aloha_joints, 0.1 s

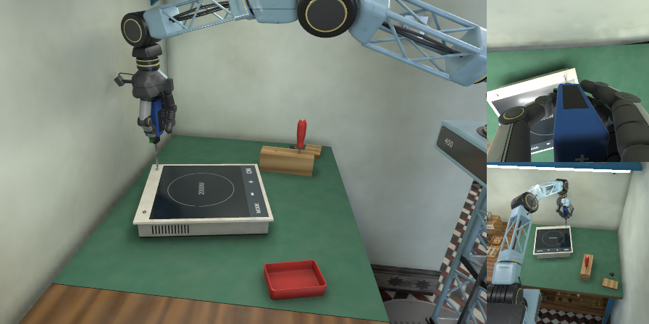R joints -2 66 -36 46 29 75 78, 949 -194 209, -3 -8 -100, -19 -98 8, 36, tips 0 -28 175, 30 30 177, 0 31 178, -30 16 175. Torso joints 562. Base. Camera 685 741 557, 0 -90 -43, -100 -2 4
[-0.034, 1.160, -0.625, 0.806, 0.503, 1.303, 1.366, 0.23, 0.000, -0.028, 0.175, 0.030, 0.030, 0.177, 0.000, 0.031, 0.178, -0.030, 0.016, 0.175, 0.562, 0.000, 0.000, 0.000]

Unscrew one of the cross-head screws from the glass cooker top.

[-0.032, 1.168, -0.622, 0.806, 0.505, 1.297, 1.366, 0.14, 0.000, -0.009, 0.168, 0.030, 0.013, 0.173, 0.000, 0.012, 0.173, -0.030, 0.017, 0.175, 0.562, 0.000, 0.000, 0.000]
